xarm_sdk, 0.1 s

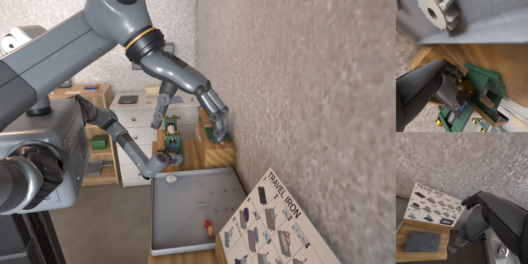R 412 -332 590, 0 0 -100, 91 -42 0, 96, tips 17 -13 122, 29 106 123, 6 107 125, -18 107 121. L 471 427 78, 7 100 -3, -88 7 48, 36, tips 16 -21 123, 26 -77 125, 6 -71 124, -14 -43 57. Base. Camera 340 -730 775, 20 88 -44, 97 -22 1
right.set_servo_cartesian([412.4, -332.0, 589.7, -179.8, -0.2, 65.0])
right.set_gripper_position(850)
right.move_thumb(16.8, -12.7, 121.9)
right.move_index(29.1, 106.0, 123.5)
right.move_middle(5.6, 107.0, 124.6)
right.move_ring(-18.0, 106.8, 121.1)
left.set_servo_cartesian([471.0, 426.7, 78.2, 93.4, 61.4, 179.0])
left.set_gripper_position(320)
left.move_thumb(16.1, -21.4, 123.1)
left.move_index(26.3, -76.7, 124.6)
left.move_middle(5.6, -71.4, 124.2)
left.move_ring(-13.6, -43.1, 56.7)
base.move(0.0, 0.0, 0.0)

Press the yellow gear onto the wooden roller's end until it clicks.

right.set_servo_cartesian([412.5, -330.8, 589.9, -179.8, -0.1, 65.0])
left.set_servo_cartesian([471.7, 435.6, 78.1, 93.3, 61.4, 179.0])
left.set_gripper_position(191)
left.move_thumb(22.0, -60.4, 108.1)
left.move_index(24.3, -50.7, 117.6)
left.move_middle(5.6, -55.3, 119.1)
left.move_ring(-13.5, -43.2, 56.7)
